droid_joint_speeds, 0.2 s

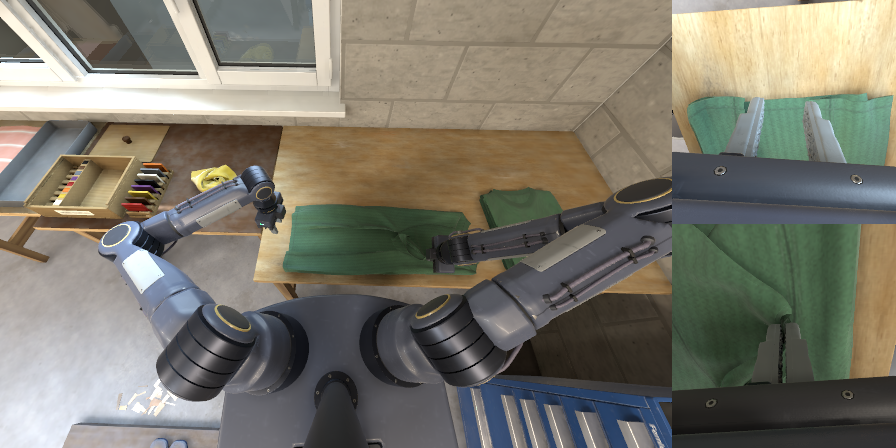R joints 57 48 19 130 -145 28 8, 331 -341 796, 28 -2 -96, -96 7 -28, 3. L joints 49 86 76 108 -101 93 136, 440 180 863, 0 0 -100, 97 -22 0, 33. Torso joints 588. Base. Head -2 61. Camera 38 -3 1584, 48 -2 -88, -4 -100 0

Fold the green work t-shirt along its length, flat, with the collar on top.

[0.93, 0.32, 0.62, 0.26, -0.86, 0.57, 0.01, 1.00, 0.00, -0.01, 0.01, 0.00, 0.01, 0.01, 0.00, 0.70, -0.005, 0.000, 0.000, 0.00, 0.00, 0.00]
